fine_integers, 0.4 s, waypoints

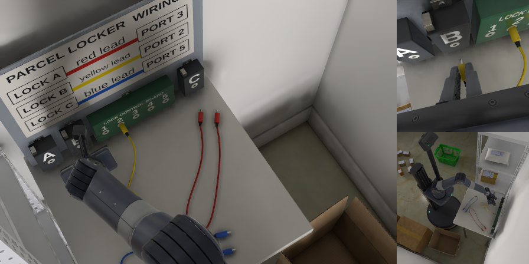R 682 244 923, 55 0 -84, 18 -98 12, 11. Camera 114 162 2192, 40 -12 -91, -31 -95 -1
68214,24438,92304,29327,3268,8764,1111

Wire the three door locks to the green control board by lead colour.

69972,25053,91389,29422,3791,8677,11
